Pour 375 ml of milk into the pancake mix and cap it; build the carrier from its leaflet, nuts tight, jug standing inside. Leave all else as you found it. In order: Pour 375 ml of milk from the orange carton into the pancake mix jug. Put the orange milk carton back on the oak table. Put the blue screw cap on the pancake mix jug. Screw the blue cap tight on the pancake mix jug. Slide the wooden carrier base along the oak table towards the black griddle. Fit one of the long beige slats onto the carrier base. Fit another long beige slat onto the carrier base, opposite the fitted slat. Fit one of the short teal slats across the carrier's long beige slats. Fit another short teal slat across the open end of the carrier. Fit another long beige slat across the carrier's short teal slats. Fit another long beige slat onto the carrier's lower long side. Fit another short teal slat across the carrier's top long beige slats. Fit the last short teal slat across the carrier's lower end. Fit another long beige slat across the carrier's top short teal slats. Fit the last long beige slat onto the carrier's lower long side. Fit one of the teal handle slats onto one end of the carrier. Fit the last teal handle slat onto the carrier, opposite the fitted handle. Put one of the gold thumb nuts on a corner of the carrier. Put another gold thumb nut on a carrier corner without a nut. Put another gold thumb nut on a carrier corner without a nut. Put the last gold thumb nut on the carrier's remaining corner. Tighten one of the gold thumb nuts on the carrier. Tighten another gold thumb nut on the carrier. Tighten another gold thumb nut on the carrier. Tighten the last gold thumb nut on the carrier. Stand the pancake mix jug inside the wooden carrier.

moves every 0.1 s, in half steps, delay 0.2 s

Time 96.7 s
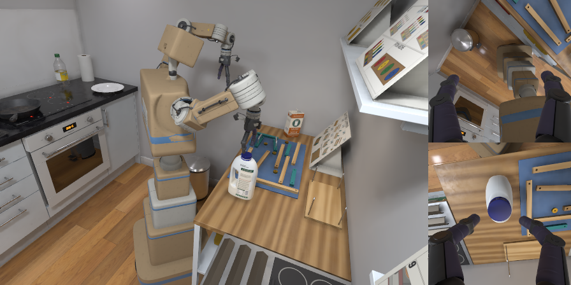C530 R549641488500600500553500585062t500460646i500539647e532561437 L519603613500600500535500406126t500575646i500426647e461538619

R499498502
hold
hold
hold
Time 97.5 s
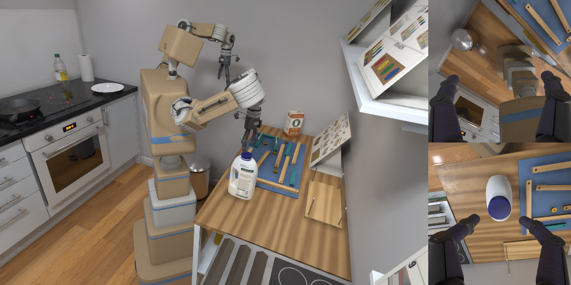C530 R550637488501600500553500585062t500460646i500539647e531560437 L520603613500600500535500406126t500575646i500426647e461538619

R496462502e478474510
hold
hold
hold
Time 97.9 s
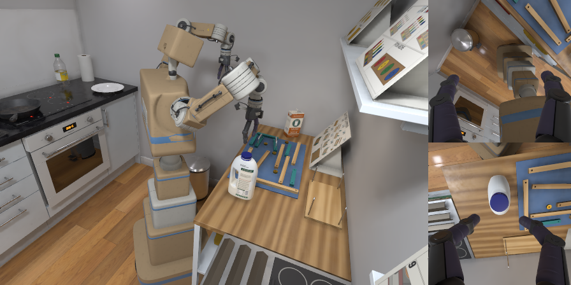C530 R549628488501600500553499585062t500460646i500539647e525554438 L519603613500600500535500406126t500575646i500426647e461538619

hold
B500500498
B500500493
B500500488
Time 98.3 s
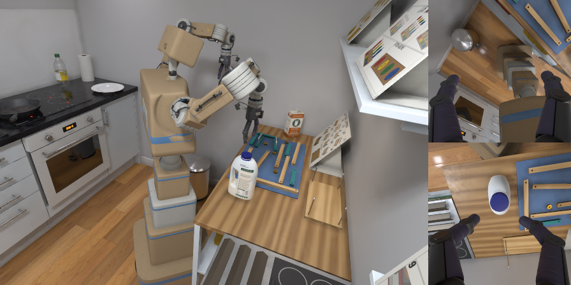C530 R549628488500600500553500585062t500460646i500539647e525554439 L519603613500600500535500406126t500575646i500426647e461538619

B500500483
B500500478
B500500472
B500500467
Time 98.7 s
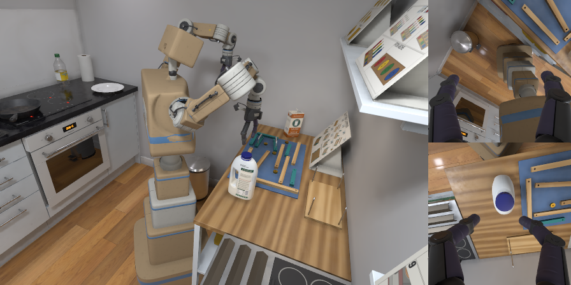C530 R547628484500600500556500583062t500460646i500539647e522554436 L522603610500600500532500405126t500575646i500426647e464538619

B500500462
B500500458
B499501452
B499501448
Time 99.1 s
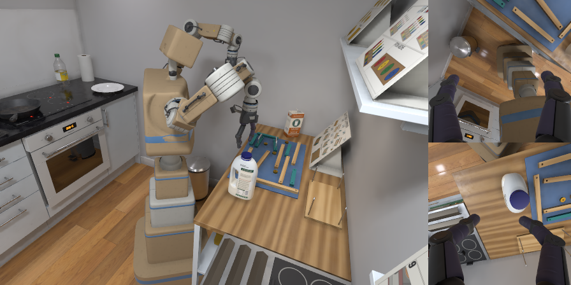C530 R542628475501600500564500577062t500460646i500539647e513554431 L529603603500600500522500403126t500575646i500426647e471538617

B500500445
B500500441
B500500436
B500500433
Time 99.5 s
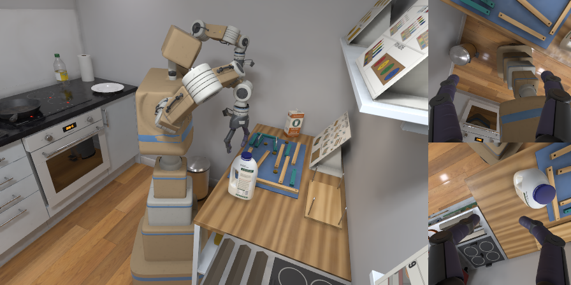C530 R531628463501600500575500566062t500460646i500539647e497554423 L538603591500600500507500400126t500575646i500426647e483538614

B500500428
B499501425
B499501423
B500500420
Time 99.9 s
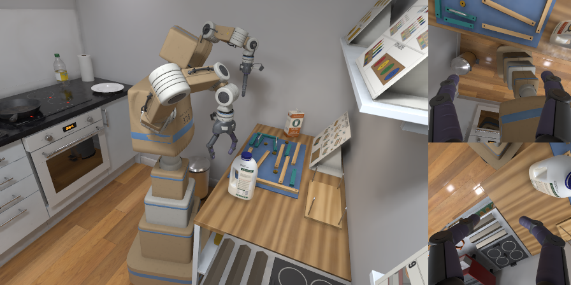C530 R516628448500600500587500550062t500460646i500539647e474554417 L548603573500600500488500401126t500575646i500426647e497538607

B500500419
B500501415
B499501414
B499500413
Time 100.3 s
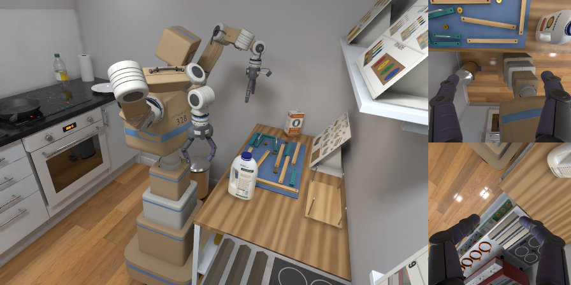C530 R494628436500600500596500529062t500460646i500539647e447554415 L554603550500600500465500406126t500575646i500426647e512538595

B500500411
B500500408
B500501408
B499501409
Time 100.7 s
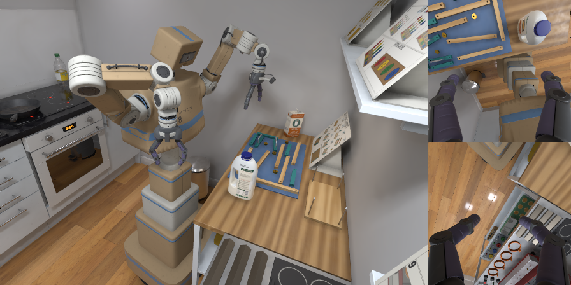C530 R467628430501600500600499504062t500460646i500539647e417554420 L554603525500600500443500418126t500575646i500426647e525538579

B499500409
B500500409
B500501409
B500501409
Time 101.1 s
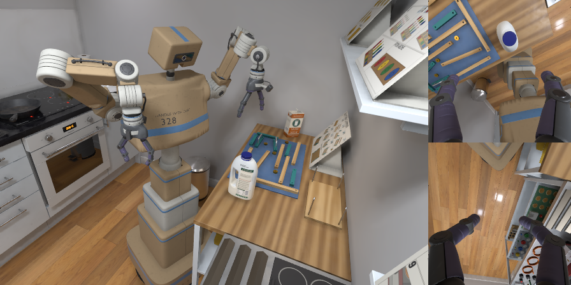C530 R439628430500600500598500478062t500460646i500539647e388554434 L547603499500600500423500436126t500575646i500426647e533538559

B500500412
B499500413
B499500414
B500501418
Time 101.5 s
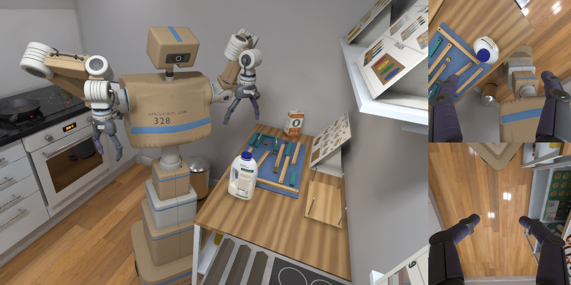C530 R412628437500600500588500453062t500460646i500539647e364554454 L535603476500600500409500458126t500575646i500426647e537538537

B500501419
B499500420
B499500423
B500501427
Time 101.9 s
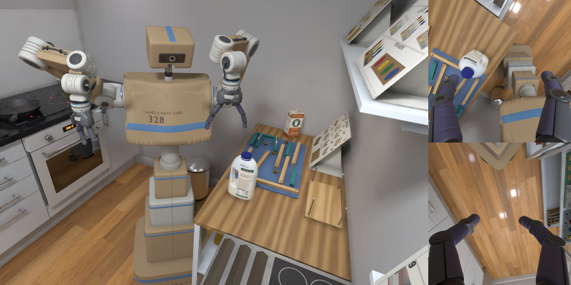C530 R390628449500600499575500434062t500460646i500539647e347554478 L518603458500600500402500480126t500575646i500426647e535538517

B500501430
B500500435
B500500437
B500500441
